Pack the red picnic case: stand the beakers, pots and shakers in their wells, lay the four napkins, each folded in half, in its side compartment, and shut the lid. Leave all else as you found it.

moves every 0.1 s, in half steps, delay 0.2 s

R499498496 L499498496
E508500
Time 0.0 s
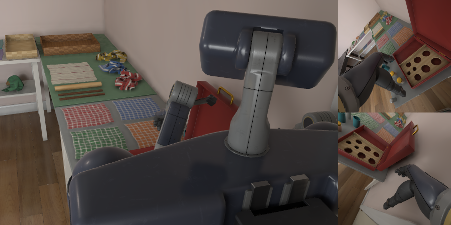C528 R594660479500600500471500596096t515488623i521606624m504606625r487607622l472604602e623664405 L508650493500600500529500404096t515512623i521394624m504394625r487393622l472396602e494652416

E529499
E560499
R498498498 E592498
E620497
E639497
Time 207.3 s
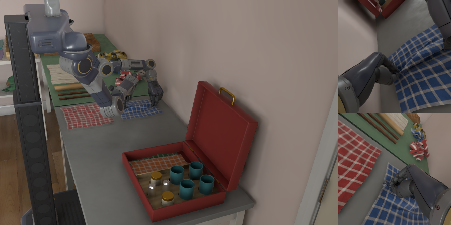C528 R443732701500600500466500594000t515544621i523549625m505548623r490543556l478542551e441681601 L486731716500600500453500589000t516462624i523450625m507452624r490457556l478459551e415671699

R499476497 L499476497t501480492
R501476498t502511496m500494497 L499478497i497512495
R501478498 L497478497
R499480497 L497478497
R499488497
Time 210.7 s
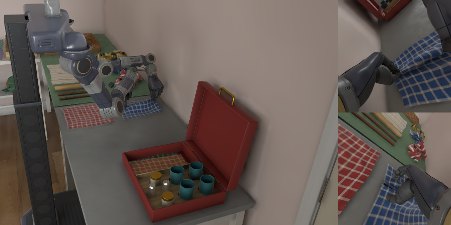C528 R443728698500600500466500594057t515510624i524582625m506583626r490540566l478539560e441682599 L486723716500600500454500589000t517462624i524451625m508452625r490457556l478459551e414671699

R499516497
R499512497
R499510497
R498506499
R498502499
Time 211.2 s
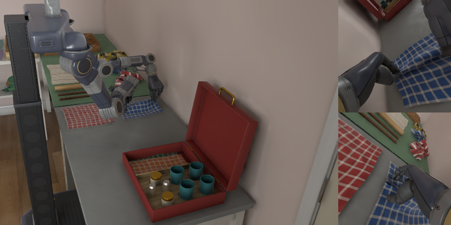C528 R443732698500600500466500594057t515510624i524582625m506583626r490540566l478539560e440682599 L486723716500600500454500589000t517462624i524451625m508452625r490457556l478459551e414671699

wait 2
Rt500492500i500508500m500510500
Rt500484500i500517500m500521499
Rt500483500i499518500m500527498
Rt500488500m500524498
Ri500504500m500510499
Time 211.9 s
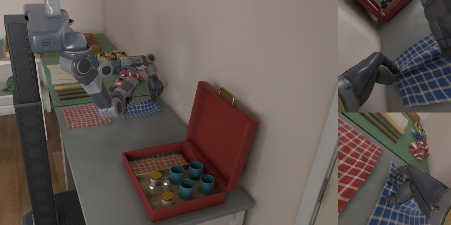C528 R443733699500600500466500594073t515503625i524591626m506590625r490540566l478539560e440682599 L486723716500600500454500589000t517462624i524451625m508452625r490457556l478459551e414671699

Rm500496501
Rm500491502
hold
hold
Rm500497500
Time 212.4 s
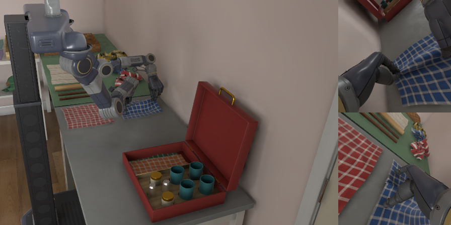C528 R443733699500600500466500594096t515491624i524603625m506606625r490540566l478539560e440682599 L486723716500600500454500589000t517462624i524451625m508452625r490457556l478459551e414671699

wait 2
Rm500498500
R499494497
R499484497502500501500
R501476498m500501500
R501476498504500502500
R500482500
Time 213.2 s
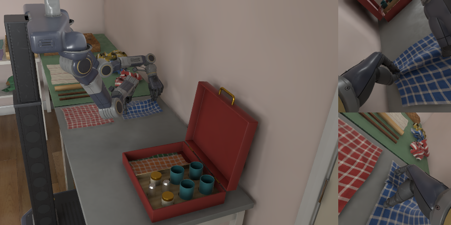C528 R443732699500600500466500594096t515491624i524603625m506601625r490540566l478539560e440682599 L486723716500600500454501589000t517462624i524451625m508452625r490457556l478459551e414671699

R501490498
R501496498
hold
hold
R498500499t500510500i500493500m500491500
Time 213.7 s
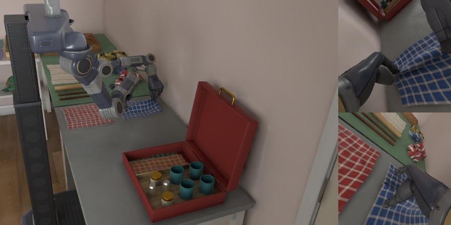C528 R444728699499600502466498594096t515491624i524603625m506603625r490540566l478539560e441682599 L486723716500600500454501589000t517462624i524451625m508452625r490457556l478459551e414671699

R500502500t500513500i500490500m500487500
Rt500512500i500490499m500487500
Rt500512500i500490499m500488500
Rt499514500i500488500m500488500
Rt500513500i500487500m500488500
Rt500510500i500487500m500489500
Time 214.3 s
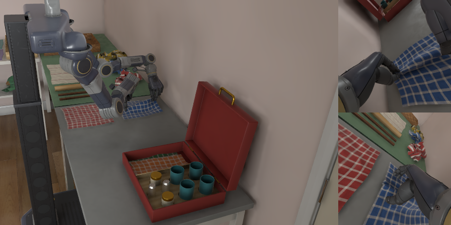C528 R444729699499600502466498594067t515506624i524589625m506587625r490540566l478539560e441682599 L486723716500600500454500589000t517462624i524451625m508452625r490457556l478459551e414671699

Rt500503500i500498500m500498500
Ri500498500m500498500
Rt500501500i500498500m500498500
Rt501509498i499493499m500494499r500501498l501501498
Rt500502500i500499500m500499500r500501500l501500500
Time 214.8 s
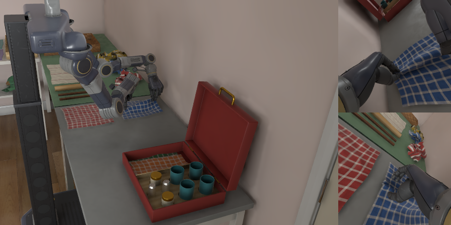C528 R444729699499600502466498594041t515519624i524575625m506574625r490540566l478539560e441682599 L486723716500600500454500589000t517462624i524451625m508452625r490457556l478459551e414671699

Rt500508498i500496499m500496499r500500499l500500499
Rt499497501i500501501m500501501r500500501l500500501
Rl500500501
Rr500500501
Rt500498500m500501500
hold
